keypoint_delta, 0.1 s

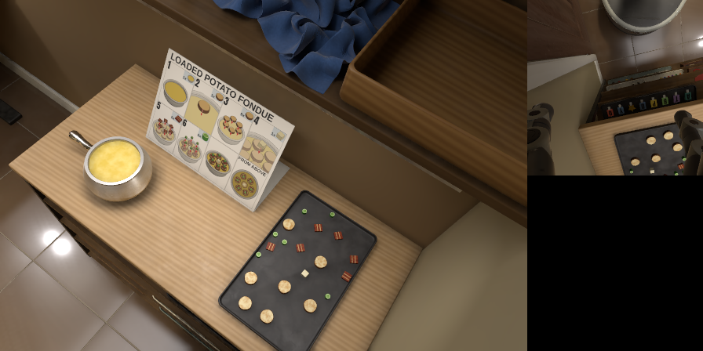R 9 887 -26, 0 100 0, -61 0 79, 152, tips 0 -93 176, 30 123 159, 0 90 178, -30 123 159. Base. Camera 1923, 7 87 50, 100 -8 0

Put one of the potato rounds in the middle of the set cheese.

R501501503498500498500500500t500505500i500502499m500495500r500502499
